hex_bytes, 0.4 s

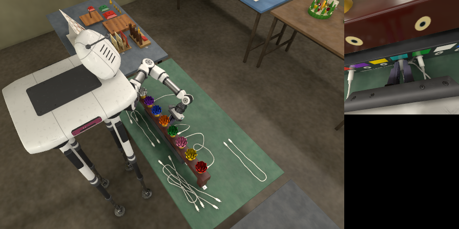R -54 1405 894, -58 71 -40, -56 0 83, 11. Base. Camera 2248, -2 82 57, 100 2 0

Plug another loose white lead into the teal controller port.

800800800800800800BDA800800800
